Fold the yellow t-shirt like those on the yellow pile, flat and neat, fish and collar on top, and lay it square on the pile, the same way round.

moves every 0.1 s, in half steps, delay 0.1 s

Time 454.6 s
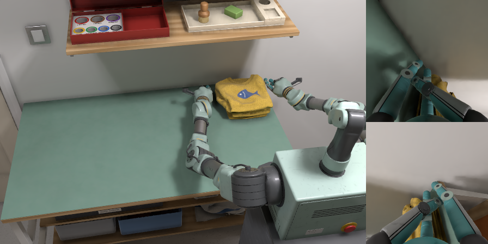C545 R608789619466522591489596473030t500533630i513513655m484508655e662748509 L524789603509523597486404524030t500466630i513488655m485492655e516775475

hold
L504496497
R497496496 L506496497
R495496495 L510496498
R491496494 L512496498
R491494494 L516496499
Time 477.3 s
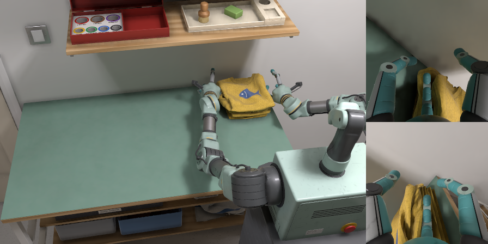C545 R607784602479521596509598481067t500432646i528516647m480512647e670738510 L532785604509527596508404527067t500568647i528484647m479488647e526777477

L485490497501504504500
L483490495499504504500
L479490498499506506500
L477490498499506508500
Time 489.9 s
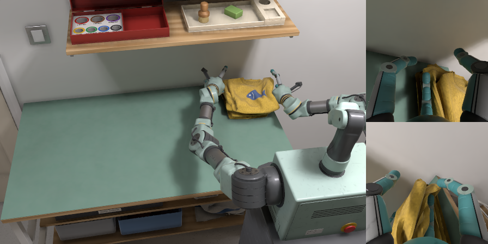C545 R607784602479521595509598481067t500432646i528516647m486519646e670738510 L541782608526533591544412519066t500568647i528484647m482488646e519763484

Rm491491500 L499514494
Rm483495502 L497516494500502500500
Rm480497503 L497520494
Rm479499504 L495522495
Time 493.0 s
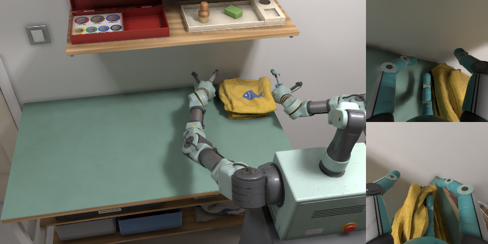C545 R607784602479521596509598481070t500432646i528516647m480520648e670738510 L530785605527532591544412518067t500568647i528484647m479488646e512764480

L493444483502502500500
L494442481
L498446480502502502500
L499462484
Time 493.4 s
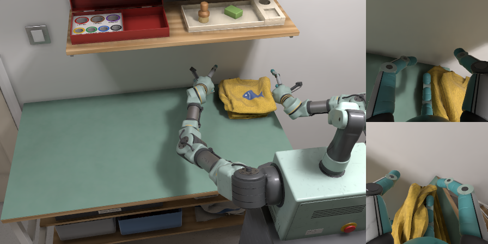C545 R607784602479521596509598481070t500432646i528516647m480520648e670738510 L529776603527531591544412517067t500568647i528484647m479488646e507762479

hold
hold
hold
hold
hold
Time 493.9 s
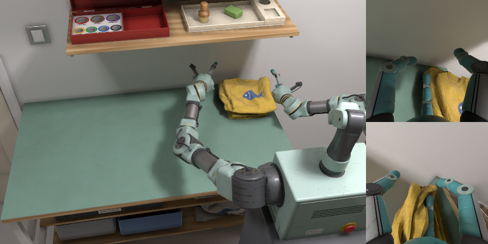C545 R607784602479521596509598481070t500432646i528516647m480520648e670738510 L528771601528531591545412516067t500568647i528484647m479488646e504761478

L502496498
hold
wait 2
L504480491t500483500i514492499m483490500
L507462484t500488500i521488500m472484500
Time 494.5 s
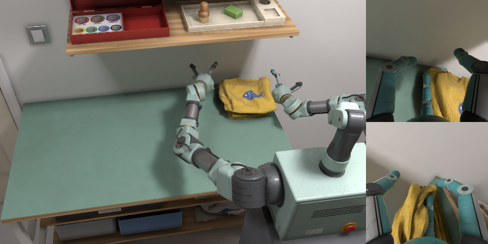C545 R607784602479521596509598481070t500432646i528516647m480520648e670738510 L528771602528531591545412516068t500568647i528484647m479487647e504761478

L512446477502498502500t500501500i526485500m468482500
L515444473t500518499i525486499m471483499
L519444470502498502500t500519500i521488499m477487499
L523446469503500504500
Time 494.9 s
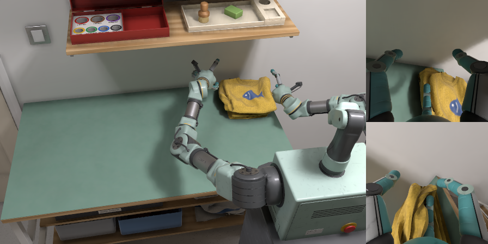C545 R607784602479521596509598481070t500432646i528516647m480520648e670738510 L530763598527530591545412516120t500570647i558466647m442466647e502760477

L529446468505500503500t500505500
L531448468t500502500
L535450467503500504500
L539454467503498504500
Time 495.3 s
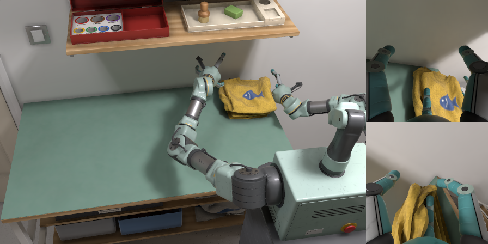C545 R607784602479521596509598481070t500432646i528516647m480520648e670738510 L535755593526529592546413514140t500578647i568461647m432461647e499760475

L541456466503498506500
L543460466
L541464468503500506500
L541466470503500504500e497482509
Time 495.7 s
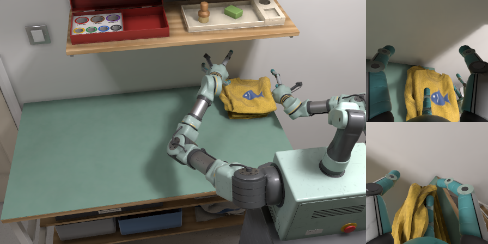C545 R607784602479521596509598481070t500432646i528516647m480520648e670738510 L541748588524529593549414514141t500579647i568461647m432461647e499759475

L540470476503500504500e469436508
L527478481503498504500e450404505
L512488486500498502500e453410500
Le475450498
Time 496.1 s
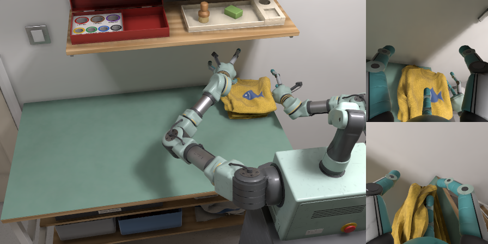C545 R607784602479521596509598481070t500432646i528516647m480520648e670738510 L547743584523527593551415512141t500579647i568461647m432461647e494751476

L499498494
hold
hold
hold
R506496497
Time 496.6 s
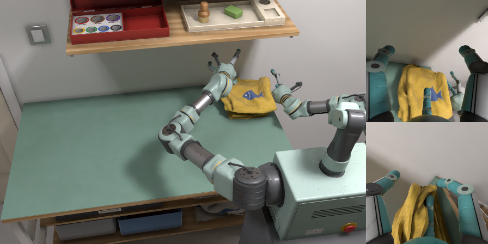C545 R607784602479521596509598481070t500432646i528516647m480520648e670738510 L547744584523528593550415513141t500579647i568461647m432461647e491744476

R512496498 L499498496498500500500
R518496501 L499498494498502498500
R520496500 L501498494496502499500
R525496502500498500500 L501498494495502497500
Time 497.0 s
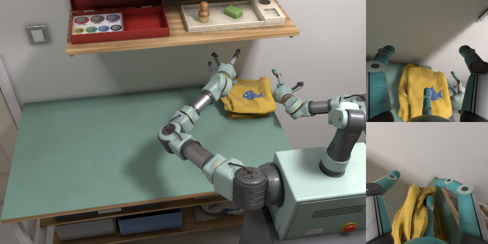C545 R609784603479521596509598481070t500432646i528516647m480520648e671738510 L547744583524529593550415514141t500579647i568461647m432461647e491744476

R527496501498498500500 L501498494
R529496501498498500500 L499500492495500497500
R526496499498496500500 L499500492495502497500
R528494499498496500500 L498498490493502497500
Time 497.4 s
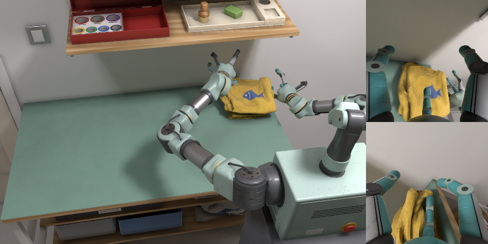C545 R613784603478522595509598480070t500432646i528516647m480520648e675737510 L547744583525531592549414516141t500579647i568461647m432461647e490743475

R526494499496496501500 L499498492493502497500
R522494496496494501500 L498498490493502497500
R519496494496494501500 L499500492493502497500
R513496496 L497498492495500497500
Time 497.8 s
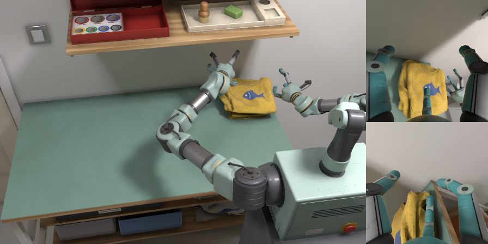C545 R617784603475523594509597478070t500432646i528516647m480520648e679735509 L547744582526534590548414518141t500579647i568461647m432461647e489742475

L499498496
hold
hold
hold
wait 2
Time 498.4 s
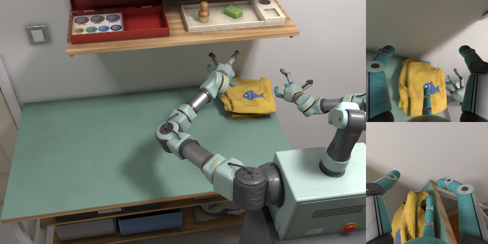C545 R618784603474524593510597478070t500432646i528516647m480520648e681734508 L546745581527535590546414520141t500579647i568461647m432461647e489742475

R506488491498494500500t500517500i517510500m475506498 L501498494498502498500
R511480484496488499500t500508500i524514500m468510498 L498498490495502497500
R518470474494482499500t500496500i528516500m465513498 L496498489493502497500
R516464467491476497500t500483500i526515499m471514498 L498498488491502497500
R516460463490474500500t500485500i518510499m481510499 L498500490491502497500
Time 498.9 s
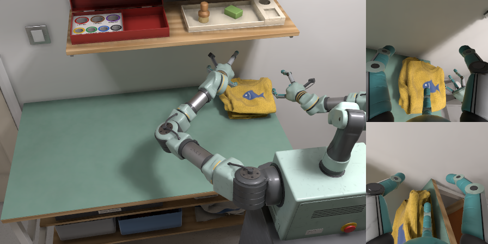C545 R620781601469526591511597476100t500439647i550529648m452529648e685731507 L546745580528537589545414521141t500579647i568461647m432461647e488741474

R515458461490474500500t500490500i510506499m490506499 L499500492493502497500
R511460461490476500500t500494500 L499500492493500495500
R508462466490478500500 L497500492493500495500
R503464471492480501500 L497500492493500495500
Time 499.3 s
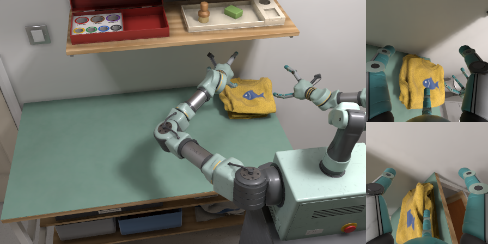C545 R622775595456531584515595473139t500422647i567539647m433539647e694723504 L546746579529540587544414525141t500579647i568461647m432461647e487740474

R499468474492482501500t500501500 L497500492493502497500
R497470474492484501500 L497498492495502497500
R493470475492484501500 L497498492495502497500
R494472479492486501500 L497498492495500497500
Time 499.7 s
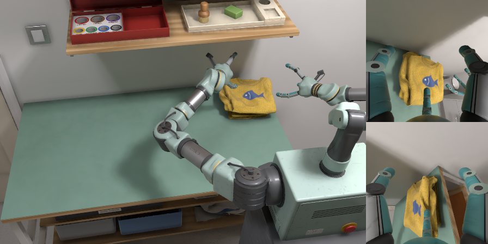C545 R622770590447535577518594470140t500422647i568539647m433539647e699717501 L545746578531543585542414528141t500579647i568461647m432461647e487739474

R493476481492488503500 L499498492496500499500
R491480483494492503500 L499498494496500499500
R492482487496494503500
R494486491498496500500 L499498496
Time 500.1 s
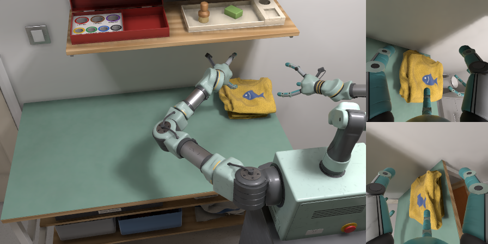C545 R620766587441537571519593467140t500422647i568539647m433539647e701714500 L545746577532545584541414530141t500579647i568461647m432461647e486738473

L499498496
hold
hold
hold
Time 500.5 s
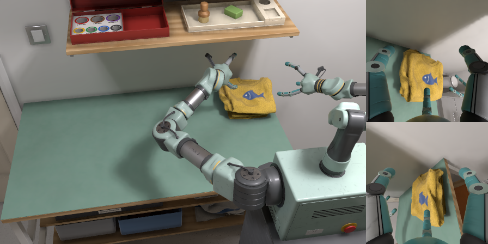C545 R620765586439538570519592466140t500422647i568539647m433539647e701712499 L545746577532545583541414531141t500579647i568461647m432461647e486738473

hold
L500498498
L498498498
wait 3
L495502497500502500500
L489508498
L483514497500502502500
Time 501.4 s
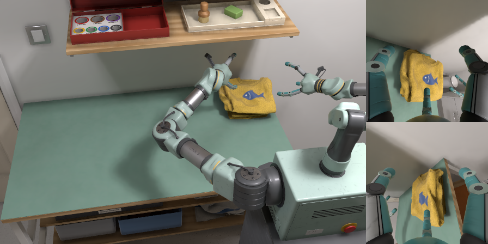C545 R620765586439538570519592466140t500422647i568539647m433539647e701712499 L544747577532545583541414531141t500579647i568461647m432461647e486738473

L481518497501504504500
L479522496
L475526496499506504500
L473530497499506504500
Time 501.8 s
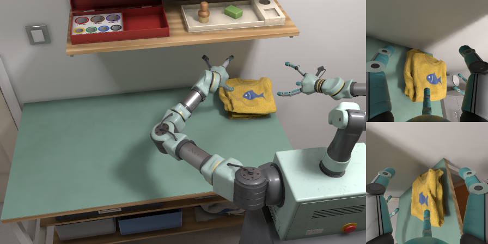C545 R620765586439538570519592466140t500422647i568539647m433539647e701712499 L541750577533546583543415530141t500579647i568461647m432461647e484740471

L473532497499506506500
L477536498501506506500
L479538498501506506500
L484542499501506506500
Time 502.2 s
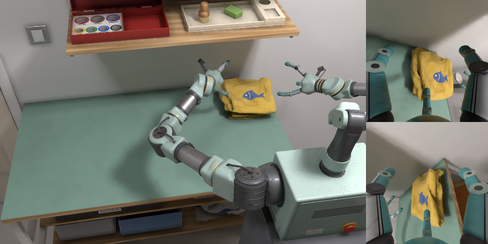C545 R620765586439538570519592466140t500422647i568539647m433539647e701712499 L537756577534547581547416529141t500579647i568461647m432461647e483742469

L487542498501508506500
L492542499499508506500
L494542501499508506500
L496540501501508506500
